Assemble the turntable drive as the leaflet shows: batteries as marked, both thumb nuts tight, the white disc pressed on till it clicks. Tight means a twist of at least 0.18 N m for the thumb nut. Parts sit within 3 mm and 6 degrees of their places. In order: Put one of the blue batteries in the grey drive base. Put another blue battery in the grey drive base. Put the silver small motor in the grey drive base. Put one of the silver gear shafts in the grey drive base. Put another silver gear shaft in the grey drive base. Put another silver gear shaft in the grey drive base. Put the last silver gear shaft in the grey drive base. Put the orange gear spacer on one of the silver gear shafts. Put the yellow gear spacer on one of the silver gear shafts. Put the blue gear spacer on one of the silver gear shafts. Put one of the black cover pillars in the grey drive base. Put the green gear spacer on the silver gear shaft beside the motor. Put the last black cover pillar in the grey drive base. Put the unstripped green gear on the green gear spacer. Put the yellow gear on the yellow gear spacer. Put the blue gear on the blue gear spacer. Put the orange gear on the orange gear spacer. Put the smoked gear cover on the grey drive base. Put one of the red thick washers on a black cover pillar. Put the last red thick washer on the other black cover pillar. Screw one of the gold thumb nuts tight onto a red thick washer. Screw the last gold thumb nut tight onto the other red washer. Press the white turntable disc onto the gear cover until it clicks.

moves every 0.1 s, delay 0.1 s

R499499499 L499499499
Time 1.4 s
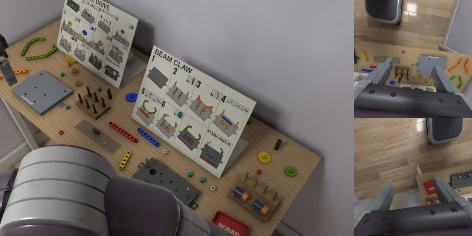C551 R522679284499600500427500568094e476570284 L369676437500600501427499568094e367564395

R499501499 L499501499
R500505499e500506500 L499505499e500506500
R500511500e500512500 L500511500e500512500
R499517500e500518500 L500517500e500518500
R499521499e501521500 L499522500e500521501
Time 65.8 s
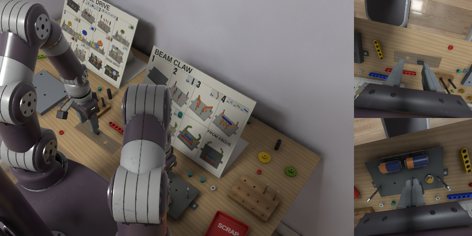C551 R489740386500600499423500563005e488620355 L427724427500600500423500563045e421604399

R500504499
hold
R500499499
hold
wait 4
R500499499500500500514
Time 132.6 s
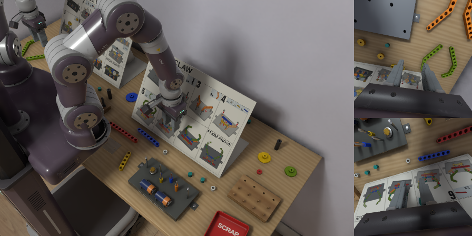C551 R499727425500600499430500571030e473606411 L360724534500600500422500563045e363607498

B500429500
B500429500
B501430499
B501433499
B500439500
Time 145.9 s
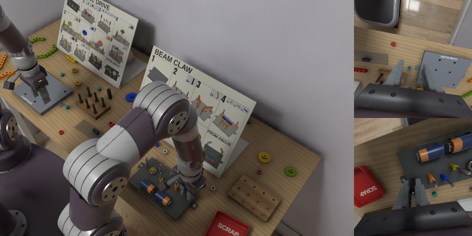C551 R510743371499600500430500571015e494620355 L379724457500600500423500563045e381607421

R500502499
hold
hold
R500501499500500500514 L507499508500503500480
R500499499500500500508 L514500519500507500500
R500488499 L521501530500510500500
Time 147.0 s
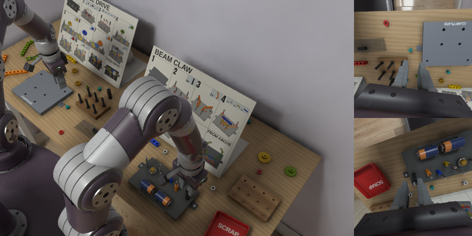C551 R511730370500600500429500571023e488610348 L393725478500600499440500580025e389616432

R514482450500495501500 L530510541501514500500
R514487449499495500500 L526519537501512500500
R511490458499496500500 L516532523501507499500
R507493470499497500500 L507541510501504499500
R503496483 L502538503
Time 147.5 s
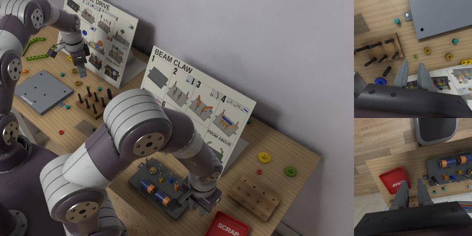C551 R517720348499600500424499565023e486602331 L407733497499600499459501591025e397632445

R501498493 L500528500
L499514499
hold
hold
hold
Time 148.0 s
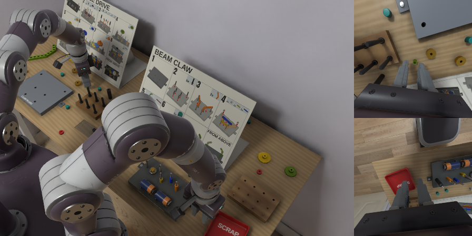C551 R518719344499600500423499564023e485602329 L407745498500600499460501592025e398641449

hold
L499501500
L499503501
L499505502501500500500
L499504502
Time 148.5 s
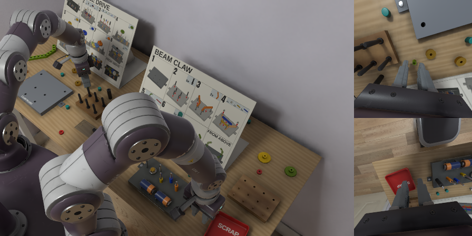C551 R518719344499600499423500564023e485602330 L407746499500600500460500592025e398642449

L499504501
L499504500
L500505499
L500505499
L500505499
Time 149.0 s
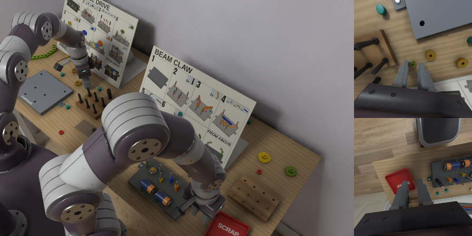C551 R518719344499600499423500564023e485602330 L407749499500600500460500592025e398644450

L499505499
L500505499
L500505500
L500504500
L499504499
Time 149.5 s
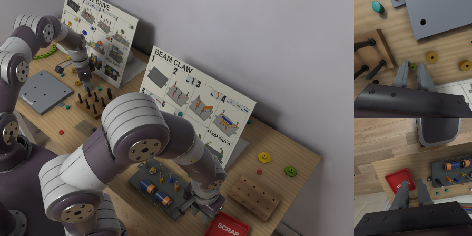C551 R518719344499600499423500564023e485602330 L407752500500600500460500592025e398647450

L500505499
L500505499
L500499499
hold
hold
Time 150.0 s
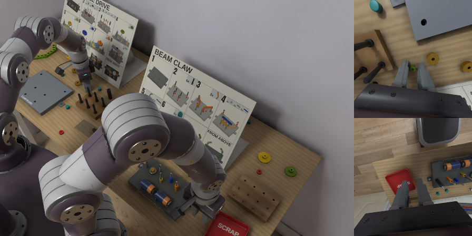C551 R518719344499600500423500564023e486602330 L407754499500600500460500592025e398648451

hold
hold
hold
L500498499
L500497499500500500475
hold
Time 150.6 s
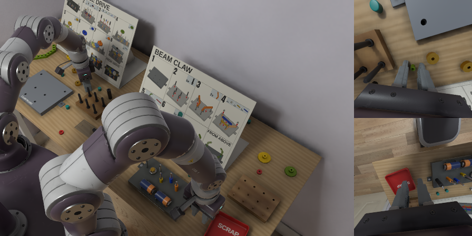C551 R518719344499600499423500564023e485602330 L407753499500600500460500592025e398648451

hold
hold
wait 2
L500487499
L500473500
L500458500
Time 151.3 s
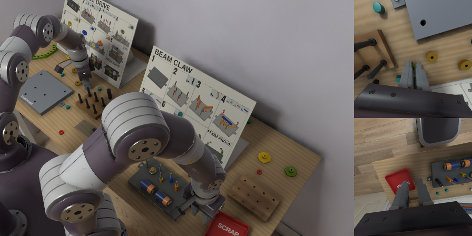C551 R518719344499600499423500564023e485602330 L407750499500600501460499592011e398646450

L501450498
L506447491
L513453481499502500500
L522466469499504500500
L530482460499505500500
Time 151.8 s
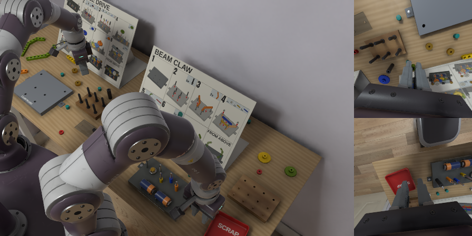C551 R518719344499600499423500564023e485602330 L411726495500600501462499592011e398628442

L533493455499506500500
L534497454499506500500
L534499453499506500500
L534499452499506500500
L533499453499506499500
